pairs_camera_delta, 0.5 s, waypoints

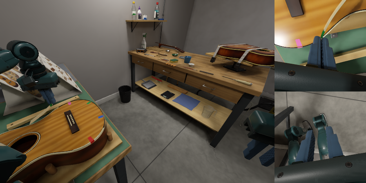R 302 164 266, 1 83 56, 88 26 -39, 22. L -377 40 462, 0 84 55, -97 14 -22, 2. Base. Camera 450, 0 -83 -56

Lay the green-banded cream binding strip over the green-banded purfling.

R: position x=+0 y=+0 z=+0 | L: position x=+106 y=-25 z=+64 rotation rx=+0.4 ry=-37.9 rz=-24.9 grip=-2 | base forward=+0 left=+0 turn_left=+0.0
